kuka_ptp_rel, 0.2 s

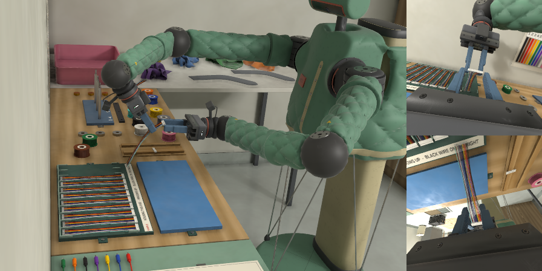R joints 94 4 -94 65 -55 104 -116, 782 175 945, -56 0 -83, 0 -100 0, 26. L joints 85 53 -106 134 -23 -84 103, 734 176 949, 100 0 7, 0 -100 1, 42. Torso joints 554. Base. Camera 1077 1688 1545, -28 -89 -37, -96 26 9

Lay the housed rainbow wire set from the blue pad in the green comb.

R: GRIP(0.3)
L: GRIP(46.7)
